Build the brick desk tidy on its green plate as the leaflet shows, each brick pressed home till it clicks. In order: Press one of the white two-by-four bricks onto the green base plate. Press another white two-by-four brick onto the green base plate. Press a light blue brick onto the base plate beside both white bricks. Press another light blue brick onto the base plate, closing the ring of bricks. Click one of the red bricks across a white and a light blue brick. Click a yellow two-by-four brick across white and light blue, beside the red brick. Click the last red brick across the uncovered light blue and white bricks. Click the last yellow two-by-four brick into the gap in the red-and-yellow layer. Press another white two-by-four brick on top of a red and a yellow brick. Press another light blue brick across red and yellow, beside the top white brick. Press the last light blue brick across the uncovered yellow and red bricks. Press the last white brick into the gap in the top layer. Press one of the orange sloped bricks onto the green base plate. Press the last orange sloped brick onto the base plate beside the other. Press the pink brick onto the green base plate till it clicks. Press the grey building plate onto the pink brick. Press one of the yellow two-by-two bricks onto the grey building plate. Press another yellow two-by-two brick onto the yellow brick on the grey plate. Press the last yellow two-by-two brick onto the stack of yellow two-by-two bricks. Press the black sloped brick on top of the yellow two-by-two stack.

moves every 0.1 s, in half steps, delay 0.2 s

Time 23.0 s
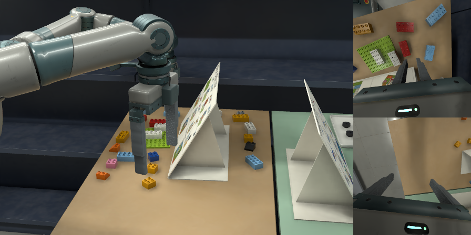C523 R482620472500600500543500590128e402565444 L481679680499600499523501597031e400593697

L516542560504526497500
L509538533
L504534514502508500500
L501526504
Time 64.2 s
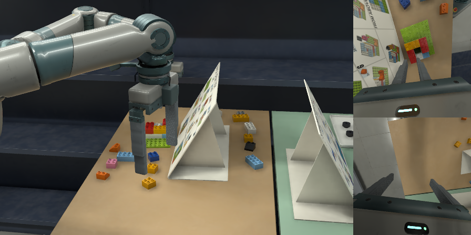C523 R482620472500600500543500590128e402565444 L480669659500600500402500519031e403592696

R496442501e506450509 L496442499e504452499
R496432501e506442511 L496430499e504446499
R496430501e506440511 L498428498e506444499
R496430499e506440509 L498430498e506444499
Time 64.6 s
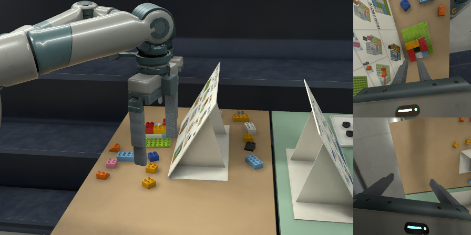C523 R481614472500600500543500590128e402559444 L480663659500600500402500519031e403586696

R498436498e505442507 L498434500e506442497
R498434498e505440507 L498434500e506442497
R498436498e505440507 L498434500e506440497
R496434499e505440507 L498434498e506440497
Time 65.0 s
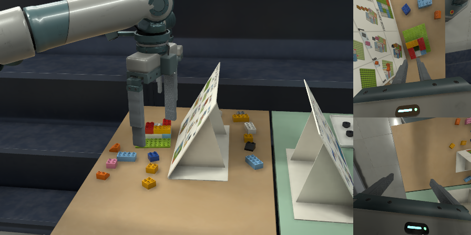C523 R481603472500600500543500590128e402549444 L480652659500600500402500519031e403577696

R496436499e505442507 L496436499e506440497
R496438499e505444507 L496438499e506442497
R496438499e505444507 L496438499e506444497
R496438499e505444507 L498438498e506444497
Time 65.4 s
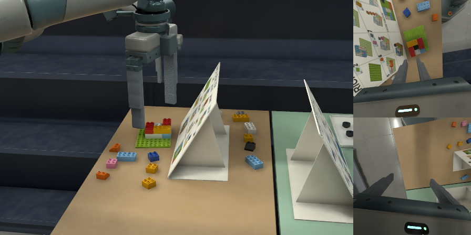C523 R482593472500600500543500590128e402539444 L480642659500600500402500519031e403567696

R496440499e505444507 L498440498e506444497
R496440499e505444507 L498440498e506446497
R496442499e505446507 L498440498e506446497
R496440499e505446507 L498440498e506448499
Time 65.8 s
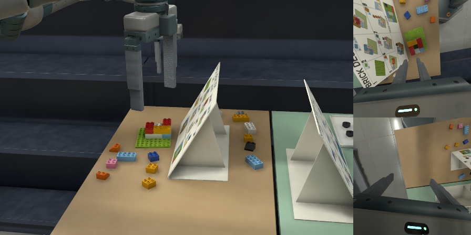C523 R482584472500600500543500590128e402530444 L480633659500600500402500519031e403558696

R496440499e505446507 L496438499e506446497
R496440499e506444509 L496438499e506446499
R496440499e506446509 L496438499e506446497
R496444499e506448509 L498442500e506448497
